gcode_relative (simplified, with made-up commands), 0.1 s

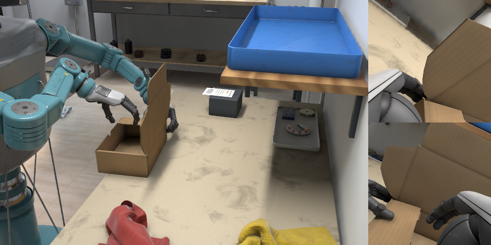R 469 40 111, 21 30 -93, 98 -11 18, 71, tips 15 3 124, 21 90 126, 4 90 125. L 551 121 71, 1 -98 -17, -94 -7 35, 70, tips 15 -4 125, 21 -90 126, 4 -88 125. Base. Camera 929 -967 621, -23 87 -43, 97 25 -1

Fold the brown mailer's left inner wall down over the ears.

T1 G91 G1 X-3.0 Y9.7 Z-7.4 A1.0 B-2.0 C0.0 S70.8
T2 G91 G1 X0.4 Y-0.3 Z-1.3 A0.0 B0.0 C0.0 S65.7
